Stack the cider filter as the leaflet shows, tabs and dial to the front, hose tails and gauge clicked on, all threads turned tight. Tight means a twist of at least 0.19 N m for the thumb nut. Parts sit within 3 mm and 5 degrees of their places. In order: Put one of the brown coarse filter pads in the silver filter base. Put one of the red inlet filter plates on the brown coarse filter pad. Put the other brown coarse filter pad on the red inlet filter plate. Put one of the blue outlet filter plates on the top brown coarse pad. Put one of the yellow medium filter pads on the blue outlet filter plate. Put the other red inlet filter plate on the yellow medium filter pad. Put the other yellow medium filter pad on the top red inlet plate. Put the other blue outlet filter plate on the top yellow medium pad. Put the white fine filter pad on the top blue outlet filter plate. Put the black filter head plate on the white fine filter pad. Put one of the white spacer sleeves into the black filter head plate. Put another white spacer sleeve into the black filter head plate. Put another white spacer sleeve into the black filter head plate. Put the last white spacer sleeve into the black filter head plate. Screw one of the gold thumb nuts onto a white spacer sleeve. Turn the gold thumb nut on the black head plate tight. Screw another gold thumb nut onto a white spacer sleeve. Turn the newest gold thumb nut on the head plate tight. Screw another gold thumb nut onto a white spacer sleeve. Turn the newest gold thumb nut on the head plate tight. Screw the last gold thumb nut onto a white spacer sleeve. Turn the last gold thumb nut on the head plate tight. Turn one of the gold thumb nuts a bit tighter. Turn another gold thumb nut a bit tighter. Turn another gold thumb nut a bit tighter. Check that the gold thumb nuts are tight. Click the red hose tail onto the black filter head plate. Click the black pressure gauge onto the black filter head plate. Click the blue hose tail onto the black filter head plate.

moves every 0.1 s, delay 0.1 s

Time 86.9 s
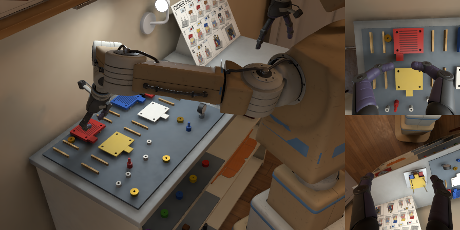C539 R589656546501600500415500448126t500426646i500574647e645573541 L436700484471594519554500584034t500526631i500475631e477613426

hold
hold
hold
hold
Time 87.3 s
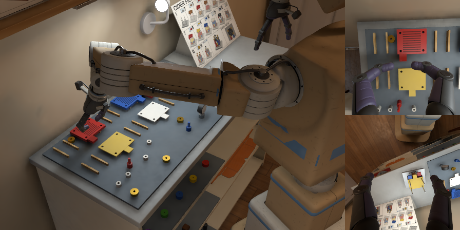C539 R588656545500600500415500448126t500426646i500574647e642573539 L435700483471594518554500584034t500526631i500475631e474613423

hold
hold
hold
hold
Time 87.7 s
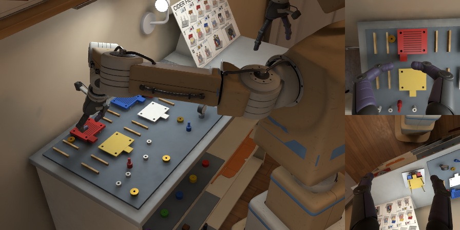C539 R588656545500600500415500448126t500426646i500574647e642573538 L434700483471594519554500584034t500526631i500475631e474613423

Lt500503504i500496504
Lt500516513i500483513
Lt500533516i500465516
Lt500540511i500462512
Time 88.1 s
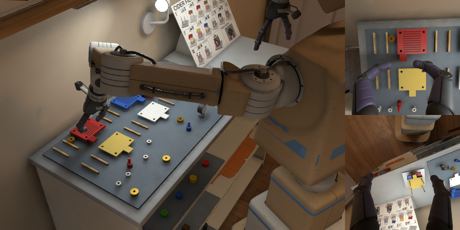C539 R588656545500600500415500448126t500426646i500574647e642573538 L435700483471594519554500584054t500536640i500465640e474613423

Li500469503
Lt500518499i500483499
hold
hold
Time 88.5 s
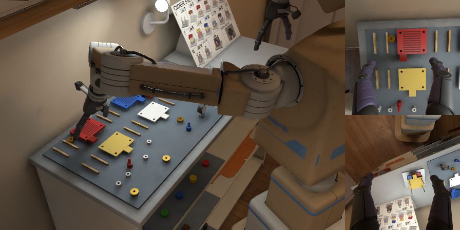C539 R588656545500600500415500448126t500426646i500574647e642573538 L435700483471594519554500584126t500573647i500428647e474613423

Lt500497499i500504500
Lt500488500i500512500
Lt500488500i500512500
Lt500489500i500511500
Lt500493500i500511500
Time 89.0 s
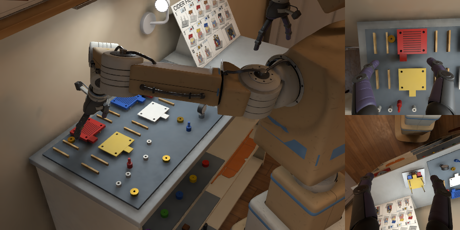C539 R588656545500600500415500448126t500426646i500574647e642573538 L435700483471594519554500584108t500563647i500438647e474613423

Lt500495500i500511500
Lt500495500i500511500
Lt500494500i500511500
Lt500493500i500511500
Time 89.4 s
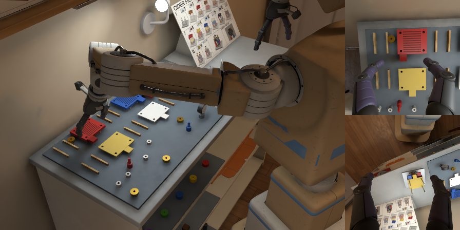C539 R588656545500600500415500448126t500426646i500574647e642573538 L435700483471594519554500584088t500556647i500451647e474613423

Lt500492500i500511500
Lt500492500i500512500
Lt500492500i500512500
Lt500492500i500512500
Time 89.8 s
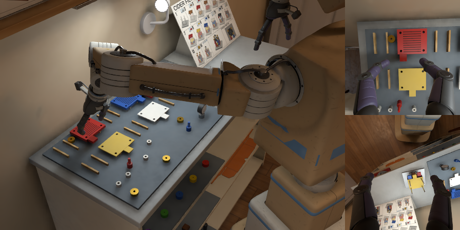C539 R588656545500600500415500448126t500426646i500574647e642573538 L435700483471594519554500584065t500546647i500464647e474613423

Lt500492500i500506500
Lt500489500i500506500
Lt500488500
Lt500498499i500503499
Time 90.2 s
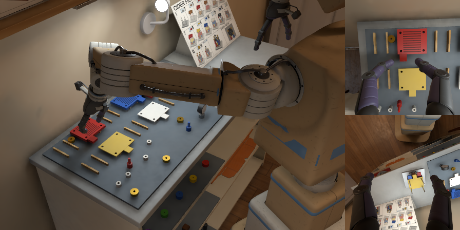C539 R588656545500600500415500448126t500426646i500574647e642573538 L435700483471594519554500584045t500535647i500473647e474613423

Lt500496499i500508498
Li500501499
Lt500492499i500506499
Lt500490498i500510497
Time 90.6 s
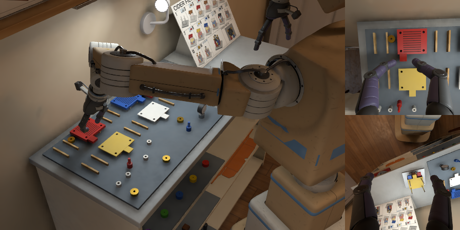C539 R588656545500600500415500448126t500426646i500574647e642573538 L435700483471594519554500584034t500529646i500478646e474613423

Lt500499500i500497501
Lt500501501
hold
L501505500
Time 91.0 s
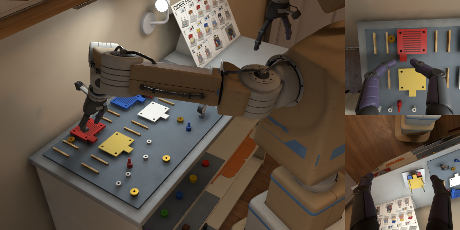C539 R588656545500600500415500448126t500426646i500574647e642573538 L435700483471594519554500584031t500526646i500478646e474613423

L500514501
L500524502500501500500
L500531502
L501527501
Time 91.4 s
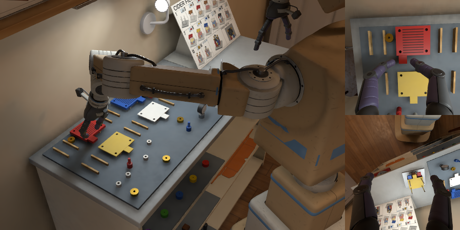C539 R588656545500600500415500448126t500426646i500574647e642573538 L434708484472594518555500584033t500526646i500476647e474616426

L501517500
L502506500
hold
hold
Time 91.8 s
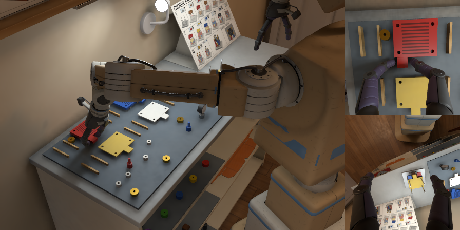C539 R588656545500600500415500448126t500426646i500574647e642573538 L434715484472594519555500584033t500526646i500476647e475621428

Lt500496500i500503500
Lt500495500i500505500
Lt500495500
Lt500495500i500505500
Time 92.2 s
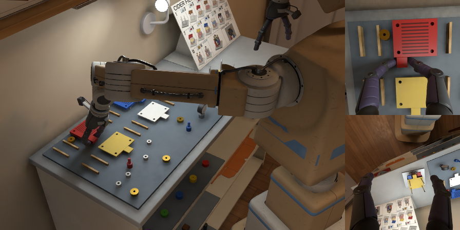C539 R588656545500600500415500448126t500426646i500574647e642573538 L434715484472594519555500584027t500522646i500479647e475621428

Lt500495500i500505500
Lt500495500i500505500
Lt500489496i500517494
Lt500475487i500536479
Lt500464477i500550462
Lt500464477i500550462
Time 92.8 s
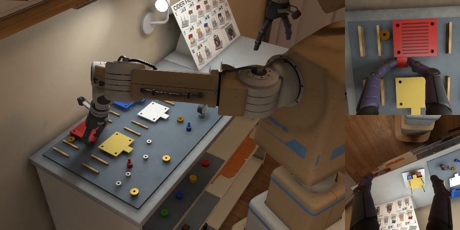C539 R588656545500600500415500448126t500426646i500574647e642573538 L434715484472594519555500584018t500517646i500482647e475621428

Lt500464477i500550462
hold
hold
L501493499
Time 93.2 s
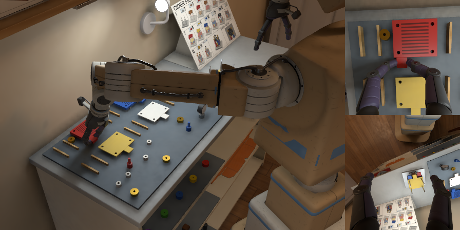C539 R588656545500600500415500448126t500426646i500574647e642573538 L434715484472594519555500584016t500516645i500483646e475621428

L501485499
L502476499
L503467500
L508459497
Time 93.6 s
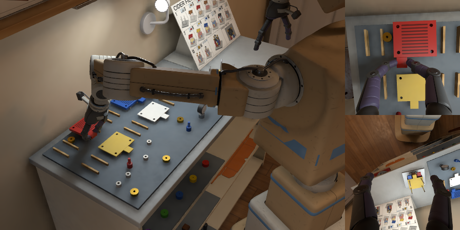C539 R588656545500600500415500448126t500426646i500574647e642573538 L434708484471594519555500584016t500516645i500483646e474618426

L516455494500501500500
L529463487501504502500
L541475482502507503500
L548483480502509503500
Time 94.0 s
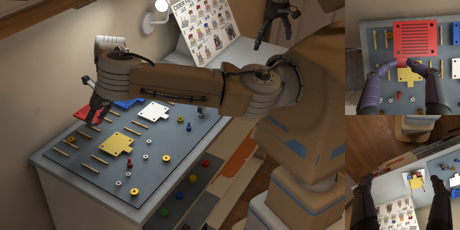C539 R588656545500600500415500448126t500426646i500574647e642573538 L443692480470593521558500581016t500516645i500483646e474611417

L549486481502508503500
L551488488502507502500
L553489496502507501500e501493501
L550492509e500487524
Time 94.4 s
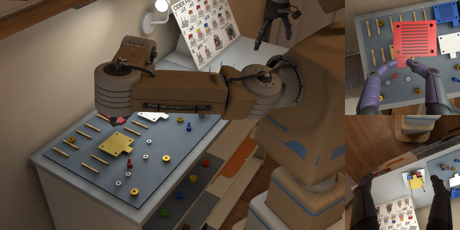C539 R588656545500600500415500448126t500426646i500574647e642573538 L466686475469590529568500573016t500516645i500483646e474609405

L550494520e502479547
L544497525e506476554
L537497525e510481551
L526498517e510489537
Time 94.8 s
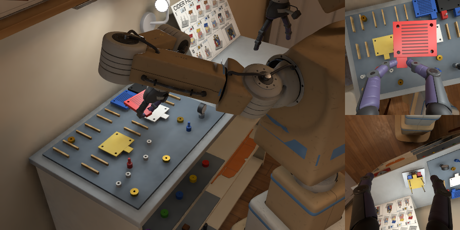C539 R588656545500600500415500448126t500426646i500574647e642573538 L483685483469590530569500573016t500516645i500483646e476602421

L517498510e508492523
L508498504
hold
L502498500
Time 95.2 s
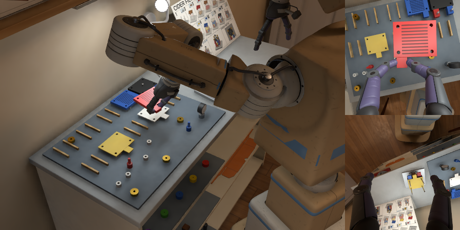C539 R588656545500600500415500448126t500426646i500574647e642573538 L488685487469591529569500573016t500516645i500483646e479598432

hold
hold
B501494500
B503484500
L503497501500500501500 B506473500
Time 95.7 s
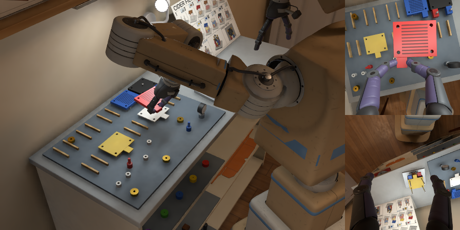C539 R588656546501600500415501448126t500426646i500574647e643573539 L489685488470591530569499573016t500516645i500483646e479598433

L504497502 B508463500
B510453501
B511445501
B512441500
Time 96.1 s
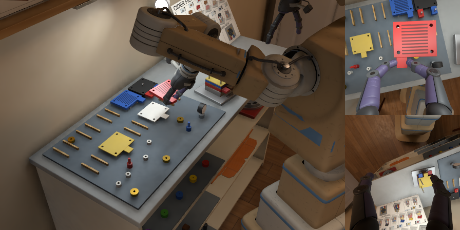C539 R602656559500600500415500448126t500426646i500574647e655573550 L503685501469590529569500573016t500516645i500483646e492598444

B513436500
B513437500
B513436500
B512441500
